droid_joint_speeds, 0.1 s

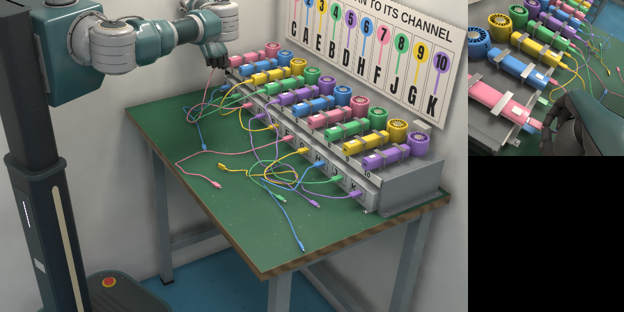R joints 85 6 -98 66 -107 101 -6, 614 16 115, 30 16 -94, -29 -92 -25, 0, tips 16 39 107, 19 53 109, 7 45 63, -10 43 55, -22 42 51. Torso joints 704. Base. Camera -665 -1125 892, 64 54 -55, 65 -76 0

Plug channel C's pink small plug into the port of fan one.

[0.01, 0.01, 0.00, -0.03, 0.00, -0.01, -0.04, 1.00, 0.000, 0.000, 0.000, 0.000, 0.000, 0.000, 0.000, 0.000, 0.000, 0.000, 0.000, 0.000, 0.000, 0.000, 0.000, 0.000, 0.000, 0.000, 0.00]
